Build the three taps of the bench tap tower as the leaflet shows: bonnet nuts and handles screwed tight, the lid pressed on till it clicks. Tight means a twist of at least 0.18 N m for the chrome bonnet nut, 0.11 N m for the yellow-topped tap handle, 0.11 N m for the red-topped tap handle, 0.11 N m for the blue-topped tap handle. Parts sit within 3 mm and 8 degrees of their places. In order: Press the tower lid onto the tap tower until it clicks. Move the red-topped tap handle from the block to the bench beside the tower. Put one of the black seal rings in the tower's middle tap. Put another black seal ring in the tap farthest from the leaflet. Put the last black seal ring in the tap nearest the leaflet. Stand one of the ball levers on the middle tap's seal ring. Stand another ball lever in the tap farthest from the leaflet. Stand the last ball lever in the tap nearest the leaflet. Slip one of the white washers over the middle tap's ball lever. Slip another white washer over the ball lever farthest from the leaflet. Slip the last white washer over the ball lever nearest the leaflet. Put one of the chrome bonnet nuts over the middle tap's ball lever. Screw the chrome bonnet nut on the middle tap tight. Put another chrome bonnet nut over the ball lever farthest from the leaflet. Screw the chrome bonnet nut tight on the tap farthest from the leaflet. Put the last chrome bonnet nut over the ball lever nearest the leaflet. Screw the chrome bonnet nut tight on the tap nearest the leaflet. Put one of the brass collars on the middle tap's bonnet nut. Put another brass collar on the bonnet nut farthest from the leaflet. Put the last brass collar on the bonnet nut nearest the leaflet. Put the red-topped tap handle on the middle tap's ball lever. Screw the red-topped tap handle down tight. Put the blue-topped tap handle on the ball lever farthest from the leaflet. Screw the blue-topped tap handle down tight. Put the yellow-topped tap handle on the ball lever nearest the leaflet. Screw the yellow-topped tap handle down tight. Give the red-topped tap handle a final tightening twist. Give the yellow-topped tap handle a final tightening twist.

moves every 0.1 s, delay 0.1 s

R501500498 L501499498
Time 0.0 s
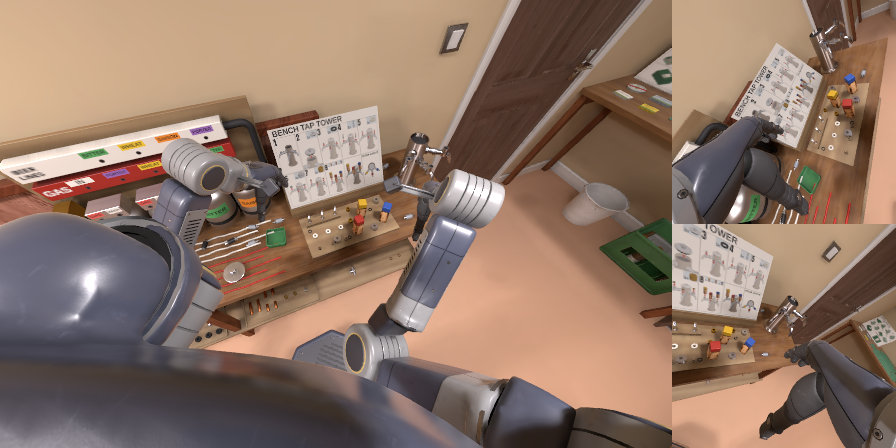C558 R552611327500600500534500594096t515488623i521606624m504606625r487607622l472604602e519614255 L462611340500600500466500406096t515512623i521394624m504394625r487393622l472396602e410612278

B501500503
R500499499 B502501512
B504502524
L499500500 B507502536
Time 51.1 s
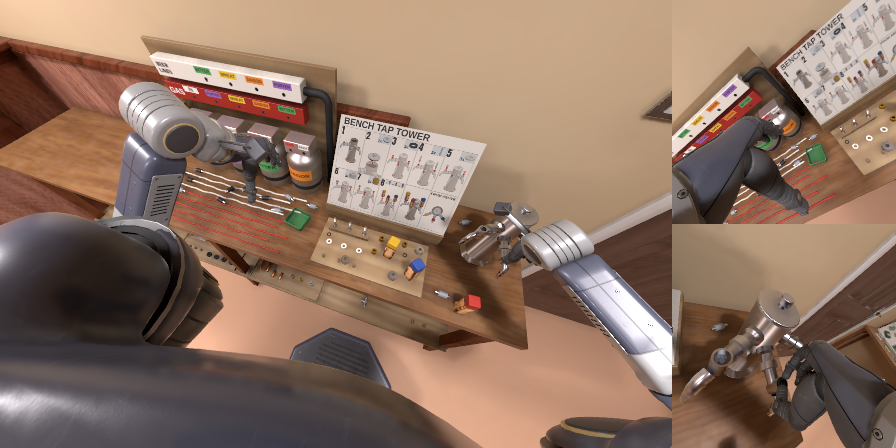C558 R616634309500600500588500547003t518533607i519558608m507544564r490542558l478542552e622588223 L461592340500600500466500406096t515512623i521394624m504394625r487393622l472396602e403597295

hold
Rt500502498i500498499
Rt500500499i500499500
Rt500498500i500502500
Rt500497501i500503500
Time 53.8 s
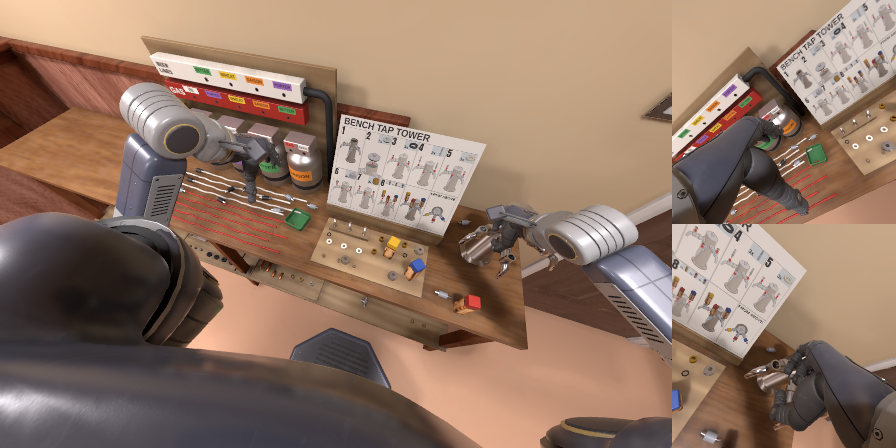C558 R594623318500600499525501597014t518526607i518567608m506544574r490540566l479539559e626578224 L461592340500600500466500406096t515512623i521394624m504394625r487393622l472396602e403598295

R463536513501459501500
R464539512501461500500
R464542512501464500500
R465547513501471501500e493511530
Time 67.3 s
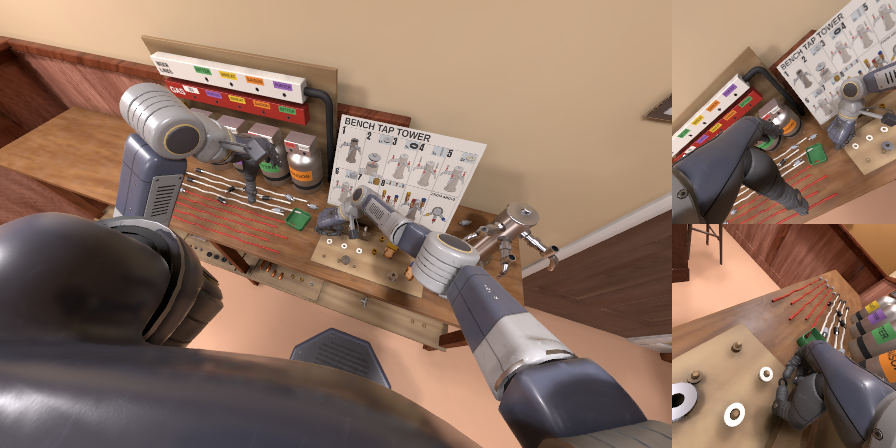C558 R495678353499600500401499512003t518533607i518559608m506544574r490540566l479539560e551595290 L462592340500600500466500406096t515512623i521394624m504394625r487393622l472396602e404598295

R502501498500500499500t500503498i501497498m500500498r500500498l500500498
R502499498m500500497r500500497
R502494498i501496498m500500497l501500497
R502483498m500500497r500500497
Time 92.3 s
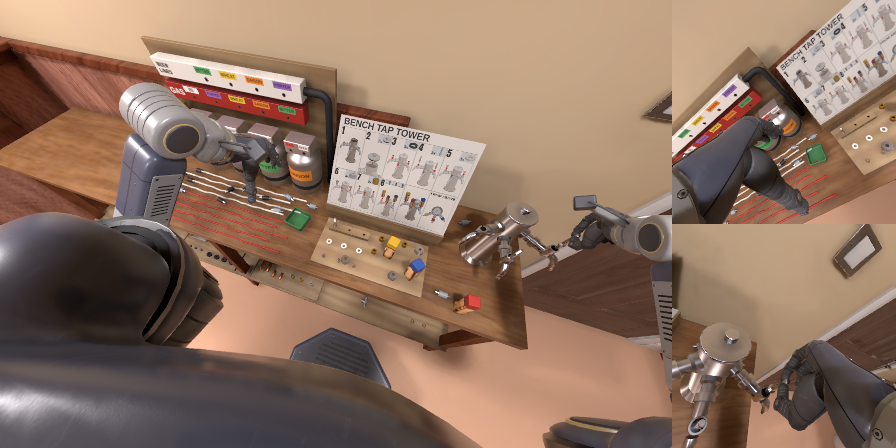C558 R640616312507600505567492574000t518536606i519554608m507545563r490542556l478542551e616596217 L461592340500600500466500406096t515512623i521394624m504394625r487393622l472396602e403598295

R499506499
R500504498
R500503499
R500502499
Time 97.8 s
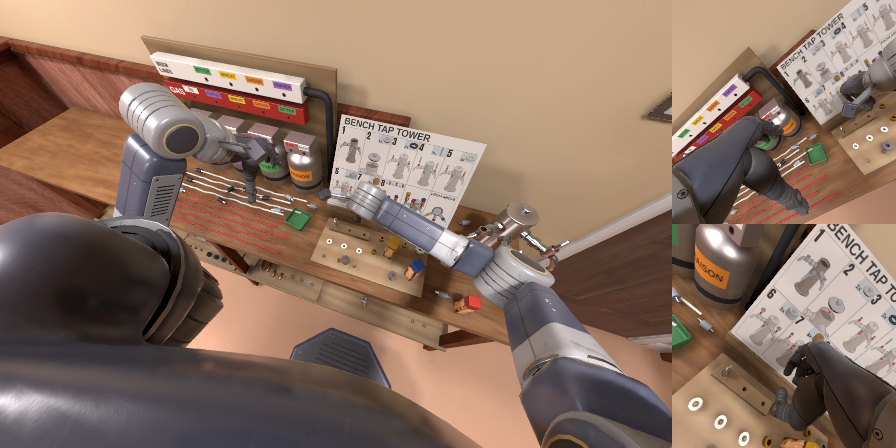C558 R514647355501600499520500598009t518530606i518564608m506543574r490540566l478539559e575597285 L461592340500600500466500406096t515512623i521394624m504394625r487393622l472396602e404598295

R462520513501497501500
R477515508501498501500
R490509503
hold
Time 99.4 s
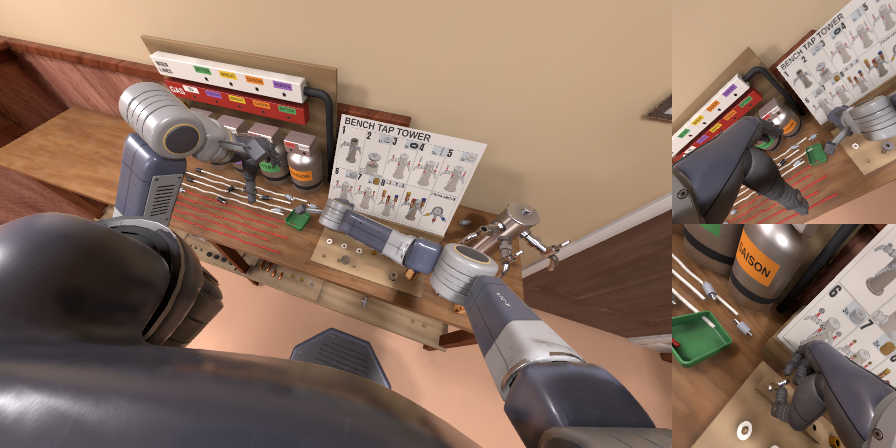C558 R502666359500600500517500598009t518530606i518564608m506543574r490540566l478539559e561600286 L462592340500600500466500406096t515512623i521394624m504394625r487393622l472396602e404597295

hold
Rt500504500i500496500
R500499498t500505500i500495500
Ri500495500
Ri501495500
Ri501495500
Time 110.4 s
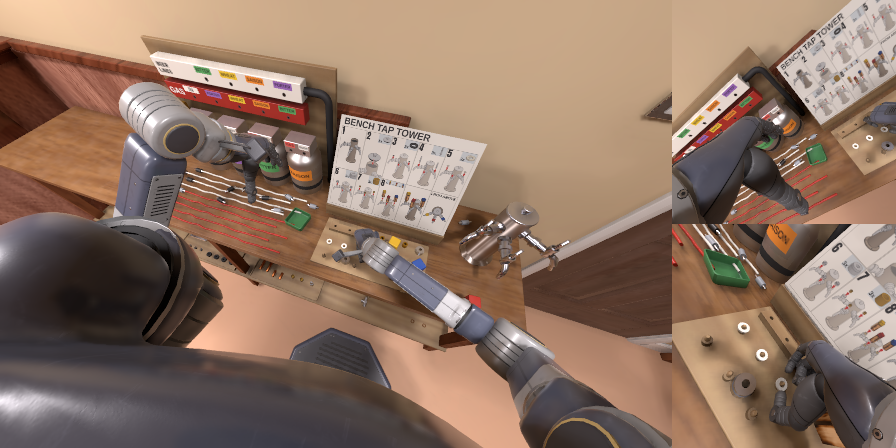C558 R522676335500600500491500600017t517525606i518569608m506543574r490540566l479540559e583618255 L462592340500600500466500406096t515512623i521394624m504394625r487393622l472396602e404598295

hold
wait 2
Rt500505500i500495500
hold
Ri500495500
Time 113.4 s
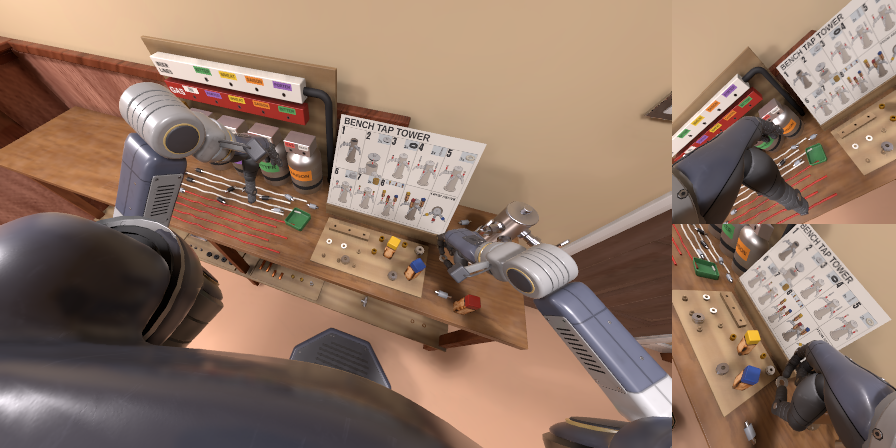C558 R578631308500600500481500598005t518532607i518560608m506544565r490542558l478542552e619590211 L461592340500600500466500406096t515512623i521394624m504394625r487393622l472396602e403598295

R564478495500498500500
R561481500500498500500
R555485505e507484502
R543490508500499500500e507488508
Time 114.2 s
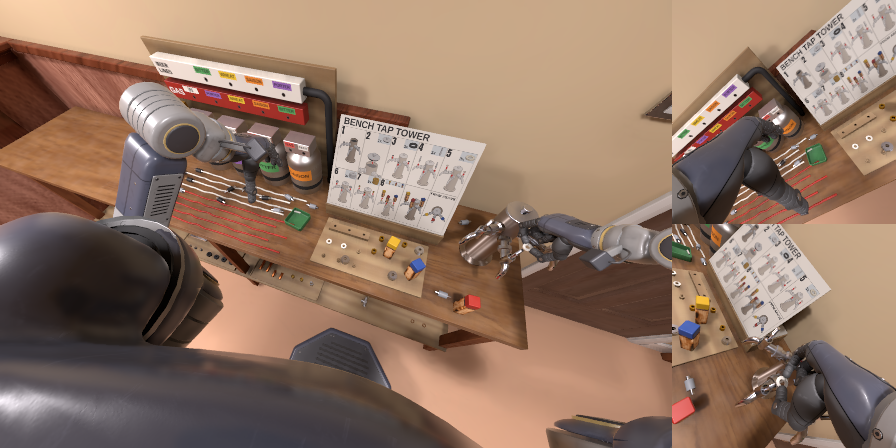C558 R617620310499600501478499598005t518532607i518560608m506544565r490542558l478542552e623580208 L461592340500600500466500406096t515512623i521394624m504394625r487393622l472396602e403598295

R499499499
hold
R499502500
R498506500
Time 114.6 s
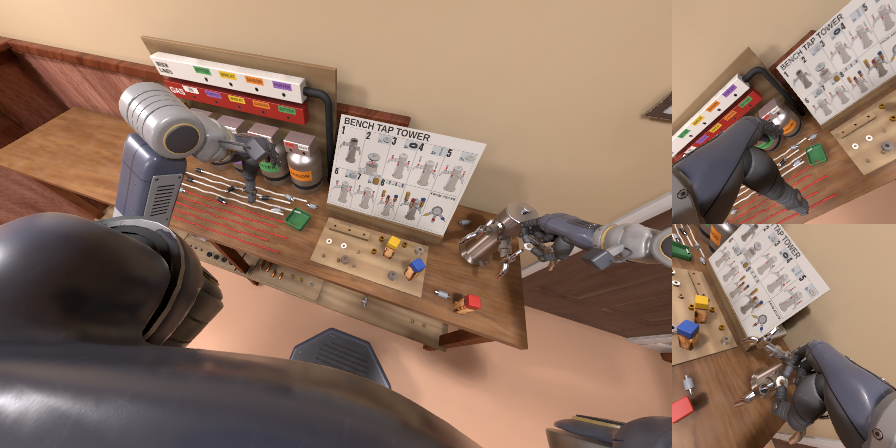C558 R617620310500600501478499598005t518532607i518560608m506544565r490542558l478542552e623580208 L461592340500600500466500406096t515512623i521394624m504394625r487393622l472396602e403598295

R498508500
R499507499
R499506499
R499508499
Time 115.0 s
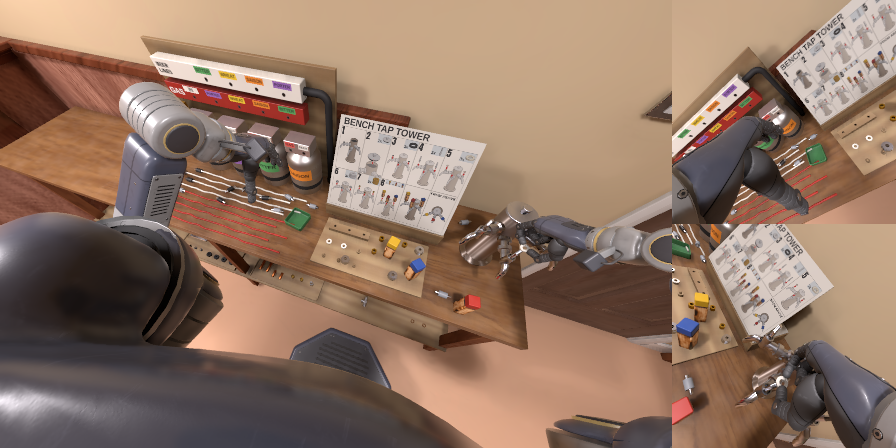C558 R617623310500600500478499598005t518532607i518560608m506544565r490542558l478542552e622582208 L461592340500600500466500406096t515512623i521394624m504394625r487393622l472396602e403598295

R499509499
R500510499
R500511499
R499511499
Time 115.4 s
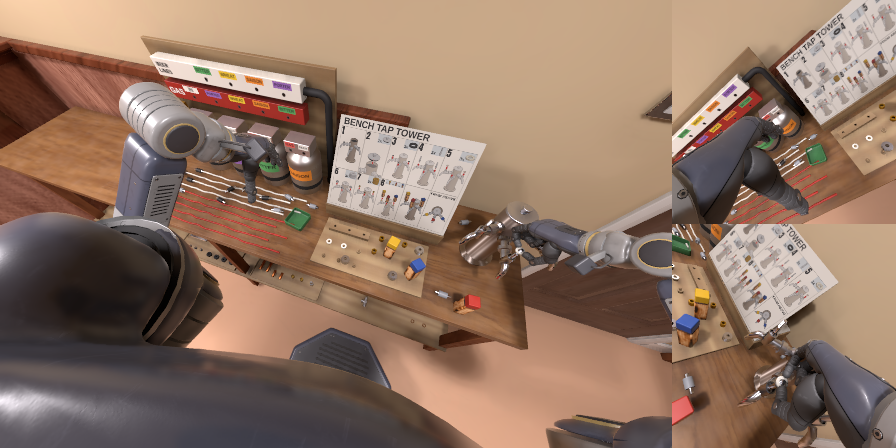C558 R617627310500600501478499598005t518532607i518560608m506544565r490542558l478542552e621585208 L461592340500600500466500406096t515512623i521394624m504394625r487393622l472396602e403598295

R499510499
R499510499e500500501
R500509499e500500501
R500507499e499503502
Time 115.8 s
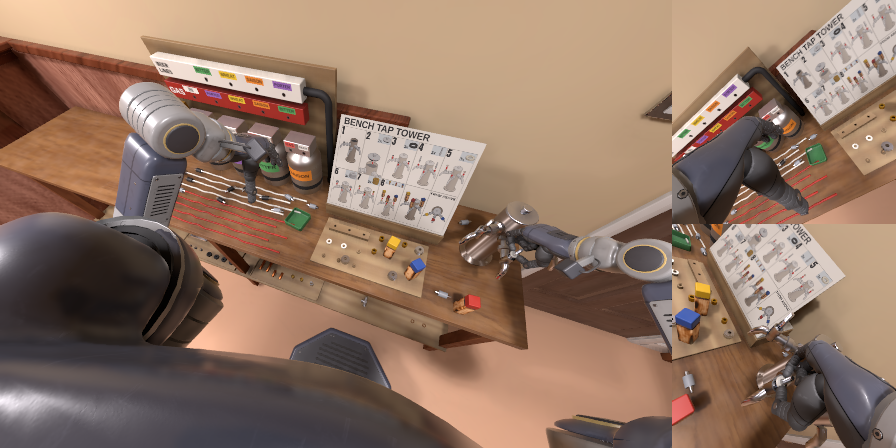C558 R617632310500600500478500598006t518532607i518560608m506544565r490542558l478542552e620586208 L461592340500600500466500406096t515512623i521394624m504394625r487393622l472396602e403598295

R499504499
hold
R500500499
hold
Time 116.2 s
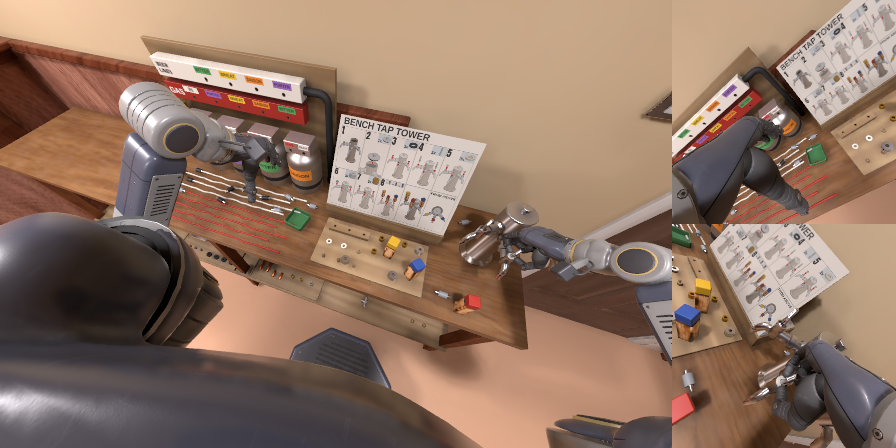C558 R617634310500600501478499598006t518532607i518560608m506544565r490542558l478542552e620586208 L461592340500600500466500406096t515512623i521394624m504394625r487393622l472396602e403597295

Rt499503498r500501499
Rt499501499i500497499
Rt501500500i500499500r500499500
Rt500498500i500502500r500499501
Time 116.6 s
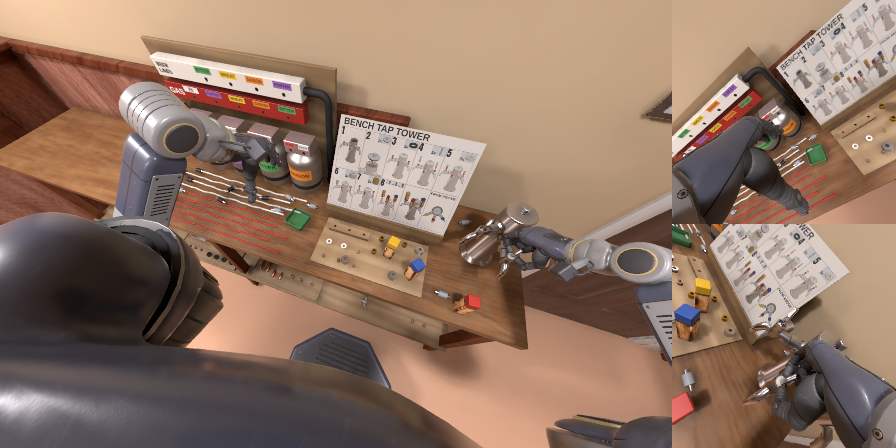C558 R617634310500600501478499598006t518532607i518560608m506544565r490542557l478542552e620587208 L461592340500600500466500406096t515512623i521394624m504394625r487393622l472396602e403597295

Rt500497500i500503500
Rt499495500i499506500m500500501r500500501l500500501
Rt499494500i499508500m500499505r500499503
Ri499506499m500499507r500498503l501497503
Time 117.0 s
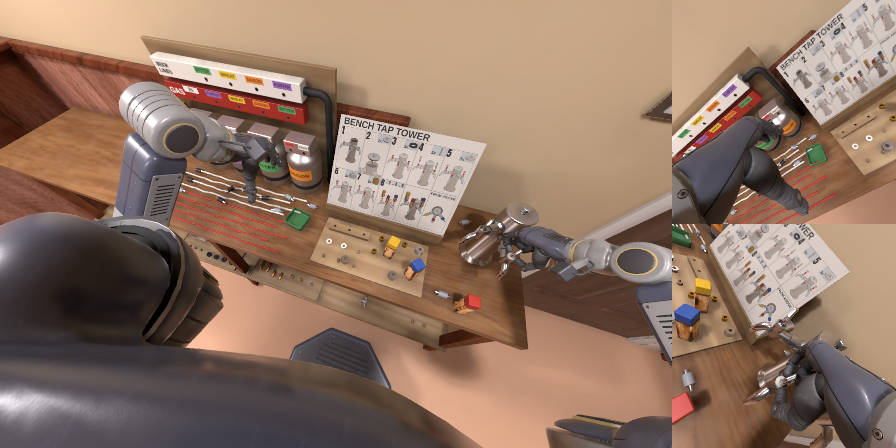C558 R617634310500600501478499598012t518528607i518565608m506544565r490541559l478542553e620587208 L461592340500600500466500406096t515512623i521394624m504394625r487393622l472396602e403597295

Rm500500506r500498503l501498504
Rm500500504r500500502l500499502
Rm500500503r500500502l500500502
Rr500500502l500500502
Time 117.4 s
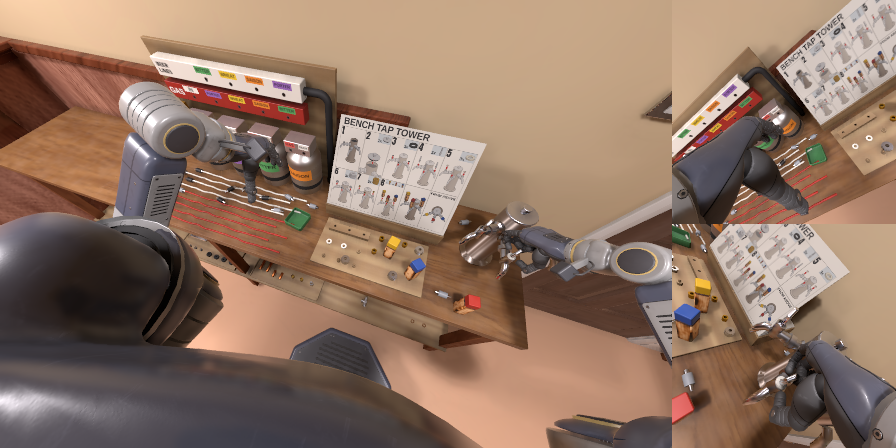C558 R617634310500600501478499598017t517524607i517569607m506543573r490539563l479539557e620587208 L461592340500600500466500406096t515512623i521394624m504394625r487393622l472396602e403597295

Rr500500502
Rr500500502l500500502
hold
Rr500501501
R499495499r500501501
R499488499
R498480498
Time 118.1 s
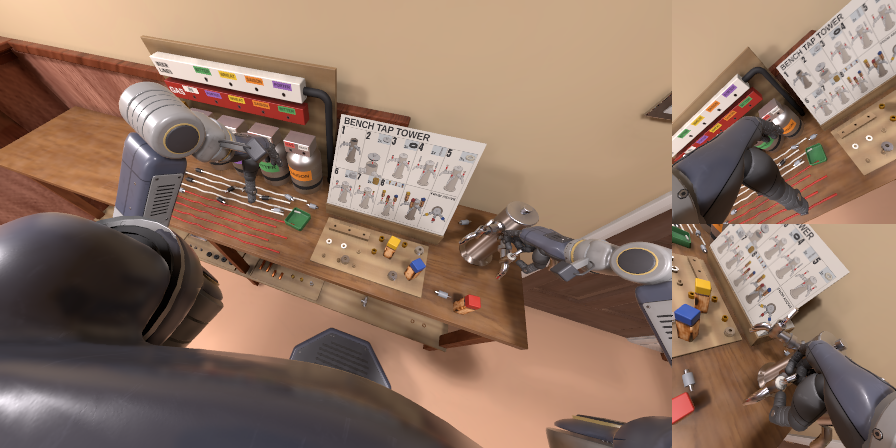C558 R617633310500600500478499598017t517524607i517569607m506543574r490540566l479539559e620586208 L461592340500600500466500406096t515512623i521394624m504394625r487393622l472396602e403597295

R496474494
R486477490500503500500
R472484488500506500500
R456495489499508500500e499497494
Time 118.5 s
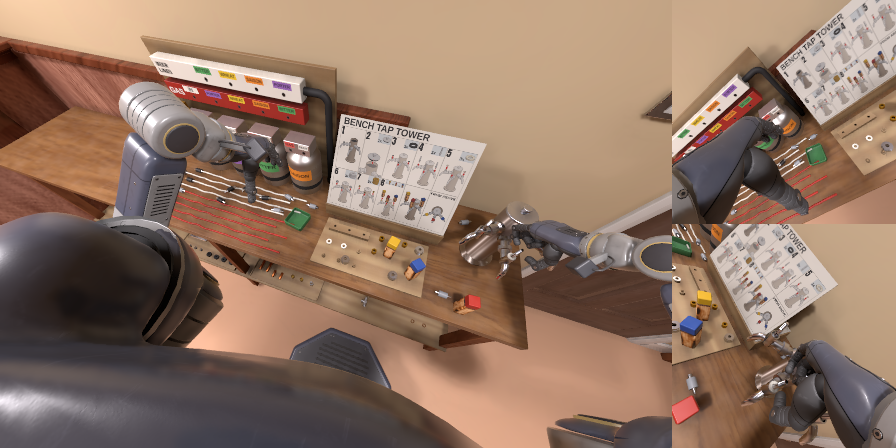C558 R612623308500600501481499598017t517524607i517569607m506543574r490540566l479539559e620583204 L461592340500600500466500406096t515512623i521394624m504394625r487393622l472396602e403597295

R443505495499511500500
R436513501500514500500
R436517506500516501500
R438518509500518501500
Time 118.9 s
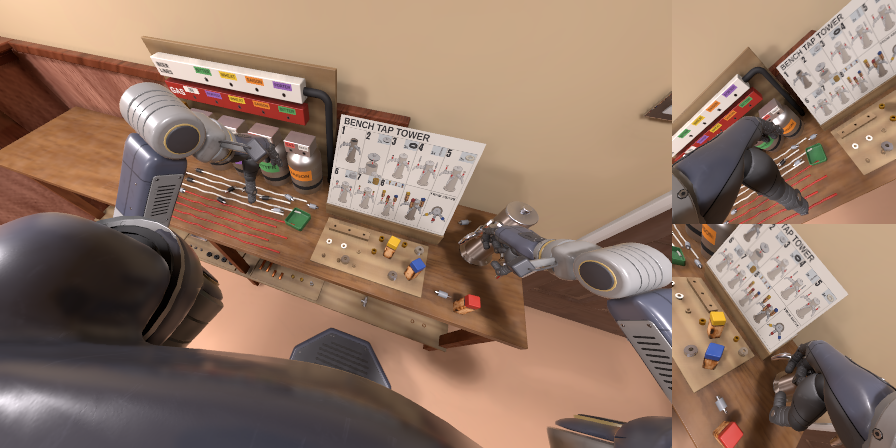C558 R587627307500600500499500600017t517524607i517569607m506543574r490540566l479539559e619590212 L461592341500600500466500406096t515512623i521394624m504394625r487393622l472396602e403598295

R440520511501519500500
R441522513501520500500
R442523514500520500500e461538562
R444523514500519499500e456530557
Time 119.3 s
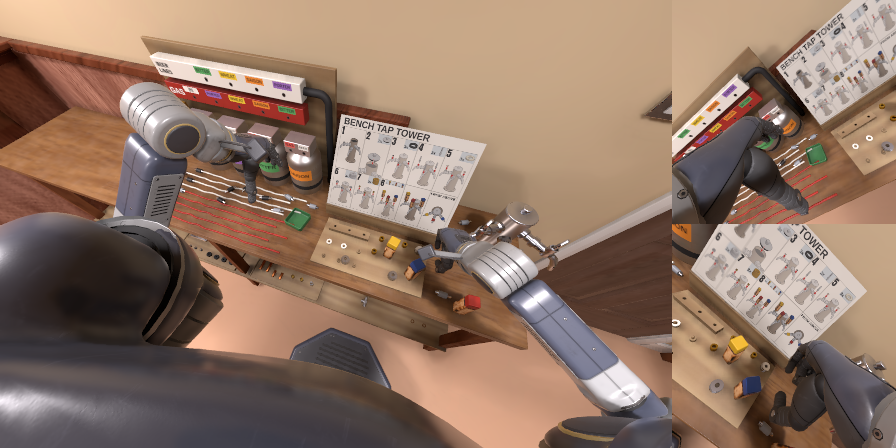C558 R561636312499600500528500596017t517524607i517569607m506543574r490540566l479539559e606608237 L461592340500600500466500406096t515512623i521394624m504394625r487393622l472396602e403598295

R449522515501517499500e447530543
R452523514501516500500e444526532
R453524514500516500500e450514534
R452524516500515500500e455502539
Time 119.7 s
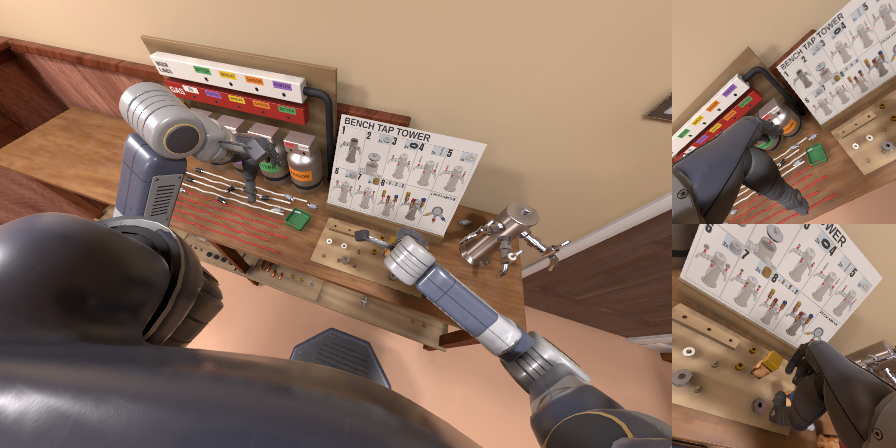C558 R539647319500600500552500585017t517524607i517569607m506543574r490540566l479539559e584618254 L462592340500600500466500406096t515512623i521394624m504394625r487393622l472396602e404597295

R450527520501514500500e455495541
R450529524501514500500e452490541
R455529527501512501500e453486535
R463526528501510501500e456484528
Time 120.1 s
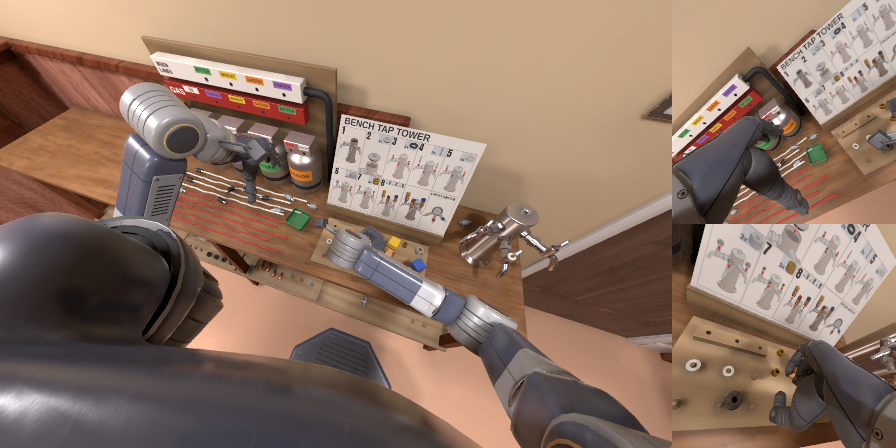C558 R518659329501600499570500571017t517524607i517569607m506543574r490540566l479539559e563614271 L462592340500600500466500406096t515512623i521394624m504394625r487393622l472396602e404597295

R477519524501506501500
R491511518501503501500
R499505510
hold
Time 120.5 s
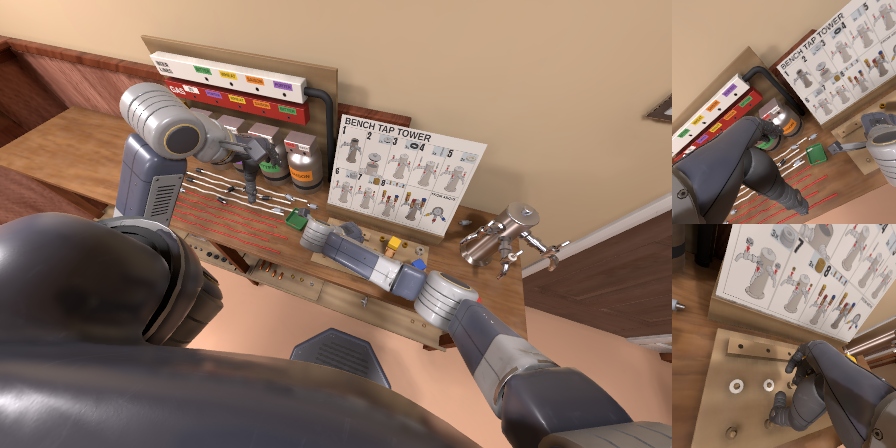C558 R510667338501600500577499564017t517524607i517569607m506543574r490540566l479539559e554610277 L462592340500600500466500406096t515512623i521394624m504394625r487393622l472396602e404598295

hold
hold
R500508499
R500516499
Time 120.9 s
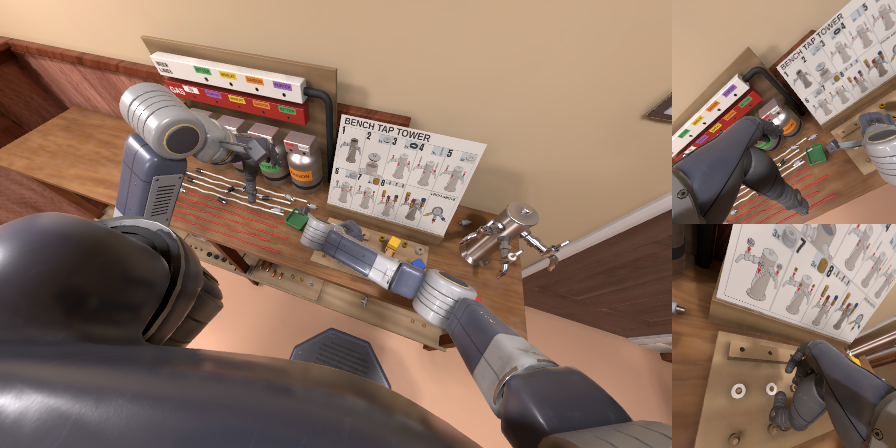C558 R510668339500600500576500565017t517524607i517569607m506543574r490540566l479539559e554610277 L462592340500600500466500406096t515512623i521394624m504394625r487393622l472396602e404598295

R500516498
R500513498
R500510498
R500507498
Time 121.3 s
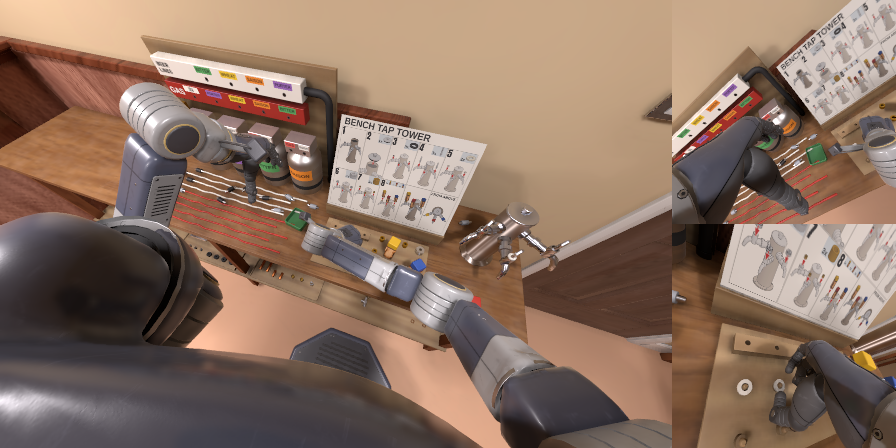C558 R509675339500600500576500565017t517524607i517569607m506543574r490540566l479539559e552611276 L462592340500600500466500406096t515512623i521394624m504394625r487393622l472396602e404598295

R500504499
hold
hold
hold
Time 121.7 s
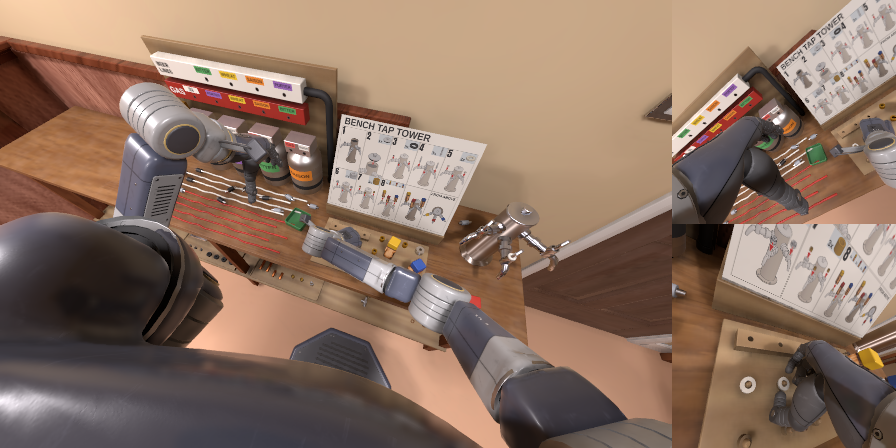C558 R509676339500600500576500565017t517524607i517569607m506543574r490540566l479539559e552611276 L462592340500600500466500406096t515512623i521394624m504394625r487393622l472396602e404598295

Rt500505500i500495501
hold
Ri500495500
Rt500502500i501494500
Ri501494500
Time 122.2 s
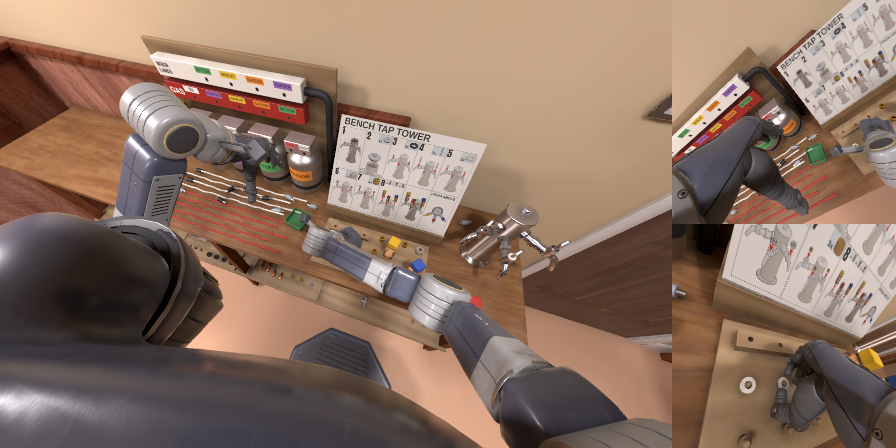C558 R509676339500600500576500565009t517529607i518563608m506543574r490540566l479539559e552611276 L462592340500600500466500406096t515512623i521394624m504394625r487393622l472396602e404598295

Rt500502500i501494500
Rt500503500i500494500
Rt500500499i500499499
Rt501502498i501497497m500500499r500500499l500500499
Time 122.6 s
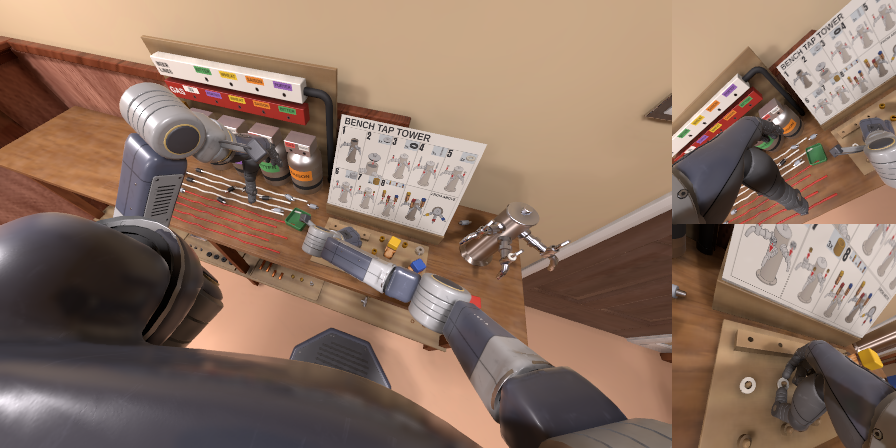C558 R509676339500600500576500565006t517530607i518559609m506543574r490540566l479539559e552611276 L462592340500600500466500406096t515512623i521394624m504394625r487393622l472396602e404598295

Rt501503498i501496497m500500497r500500497l501500497
R501498499t501504498
R501495499t500503499m500500497r500500497
R500490498m500500497r500500497l500500498
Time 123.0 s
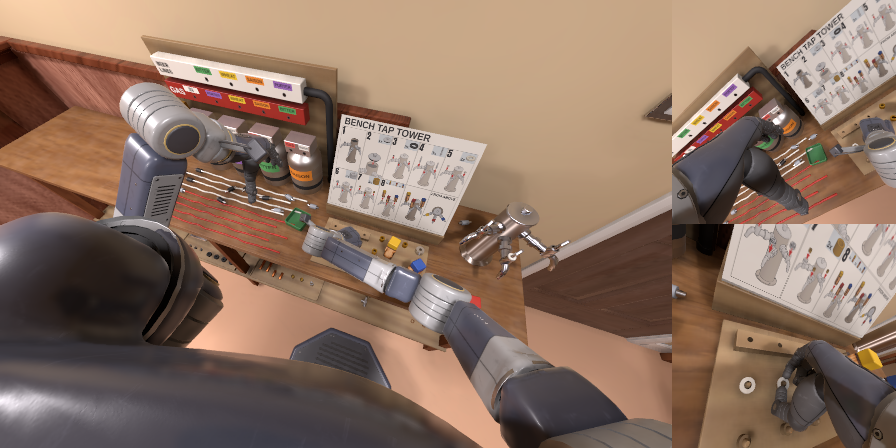C558 R509675339500600500576500565005t518531607i518559608m506543571r491540563l479539556e552611276 L462592340500600500466500406096t515512623i521394624m504394625r487393622l472396602e404598295

R500483496m500500497l500500498
R504477490m500500497r500500497l500500498
R510473481e519504495
R521470475t500503497m500500497r499501498l500501498
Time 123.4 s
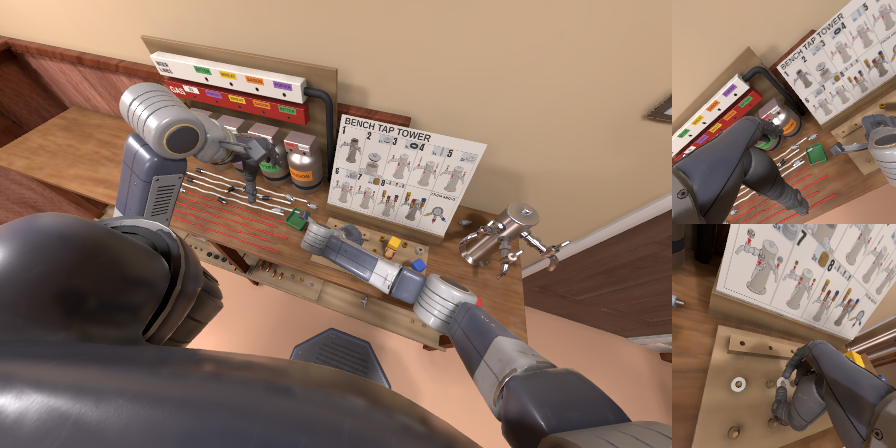C558 R511666334500600500576500565005t518531607i518559608m506543567r491540560l479539554e557612274 L462592340500600500466500406096t515512623i521394624m504394625r487393622l472396602e404598295

R535467474
R546466475
R552467477m500501499r500501499l500501499e537509474
R554469479499501500500e536506473
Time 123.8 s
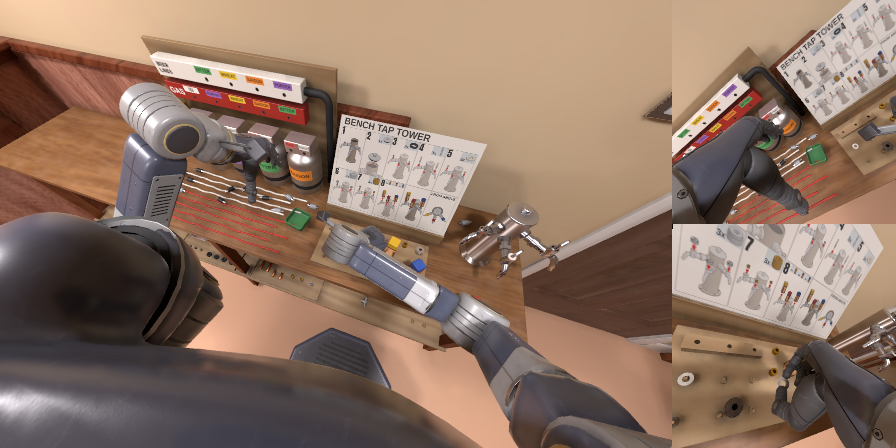C558 R529651324500600501576500565005t518531607i518559608m506544565r490541558l478541553e573617264 L462592340500600500466500406096t515512623i521394624m504394625r487393622l472396602e404598295

R556471481e533505470
R558472483e530503469
R559473485e528501469
R559475486e526498470
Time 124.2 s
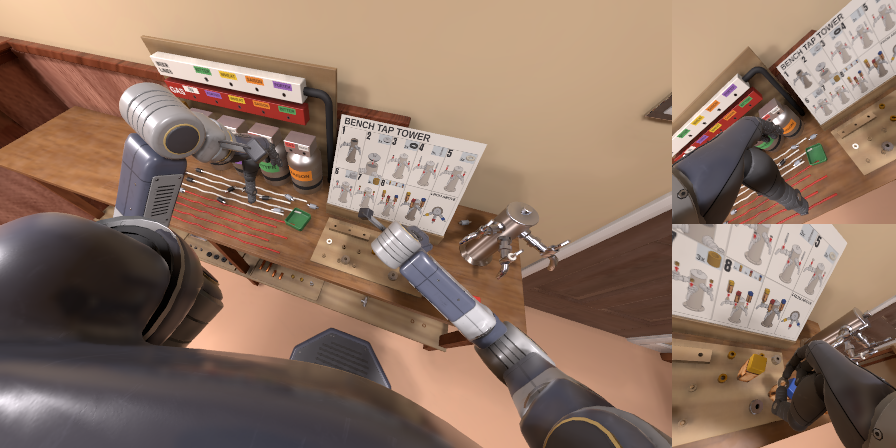C558 R554639317499600500577500564005t518532607i518559608m506544564r490542558l478541552e586619250 L461592340500600500466500406096t515512623i521394624m504394625r487393622l472396602e404598295

R559476487e525496471
R560476488e523494472
R561477489e522492474
R561477490e521491476
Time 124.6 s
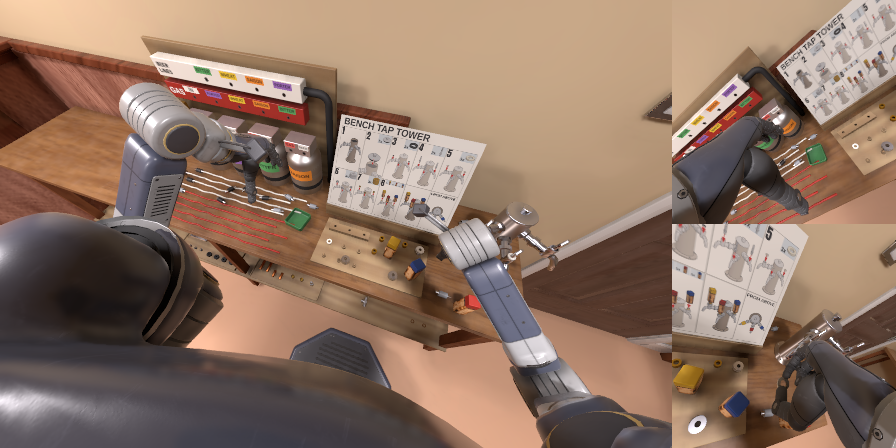C558 R580628312499600500577500564005t518532607i518559608m506544564r490542558l478541552e596617237 L461592340500600500466500406096t515512623i521394624m504394625r487393622l472396602e403598295

R561478491e519489479
R561479493e519487482
R561481495500501499500e519486485
R562482497e518484488
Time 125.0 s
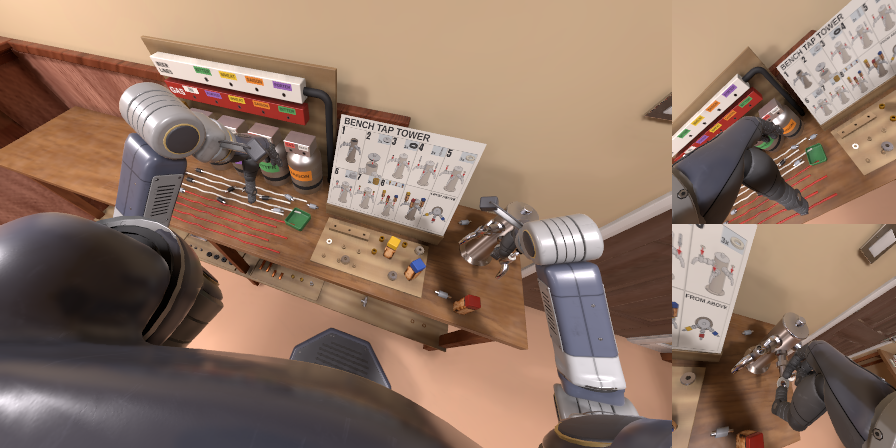C558 R607619309500600500577500564005t518532607i518559608m506544564r490542558l478541552e604611229 L461592340500600500466500406096t515512623i521394624m504394625r487393622l472396602e403598295

R562483499e518482491
R559485502501500500500e518482496
R553488505e515484501
R541492507e512486503
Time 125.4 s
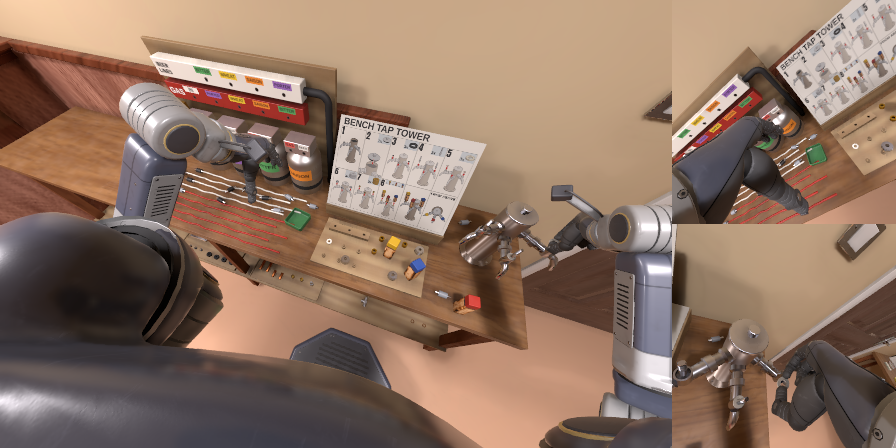C558 R633613310499600500577501564005t518532607i518559608m506544564r490542558l478541552e612603226 L461592340500600500466500406096t515512623i521394624m504394625r487393622l472396602e403598295

R526496507
R513499504
hold
hold
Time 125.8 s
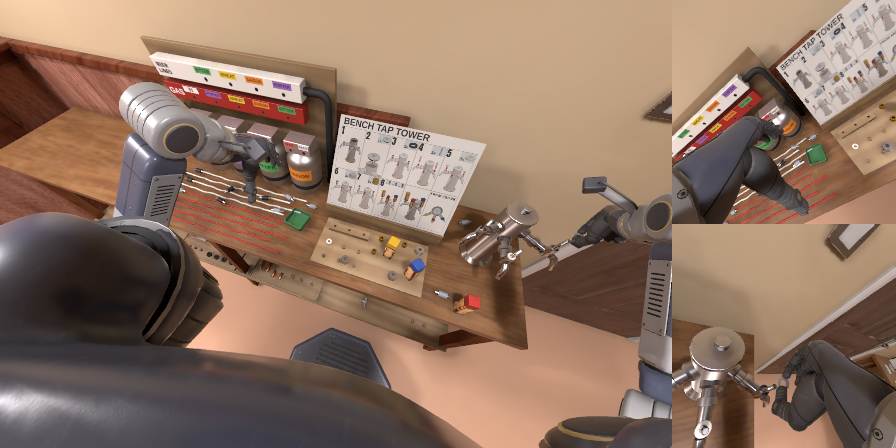C558 R641612312500600500577500564005t518532607i518559608m506544564r490542558l478541552e614601227 L461592340500600500466500406096t515512623i521394624m504394625r487393622l472396602e403598295

R499499499
hold
R499502499
R498507500
R497508500
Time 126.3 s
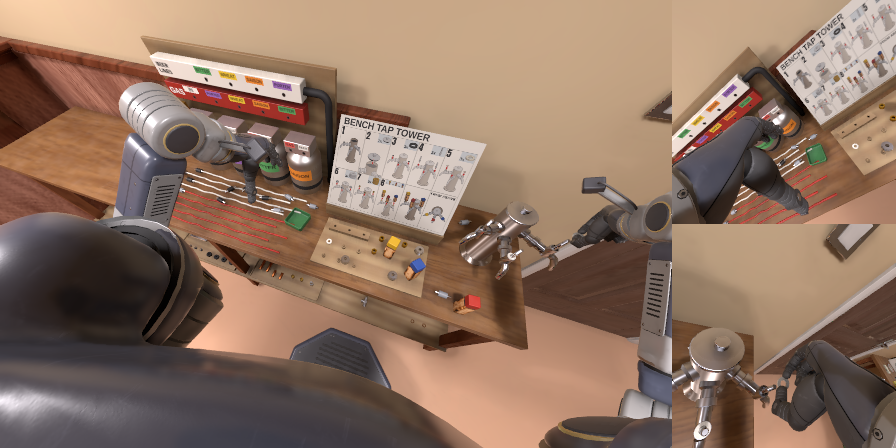C558 R641613312500600500577500564005t518532607i518559608m506544564r490542558l478541552e613602227 L461592340500600500466500406096t515512623i521394624m504394625r487393622l472396602e403598295

R497507499
R498506499
R499508499
R500510499
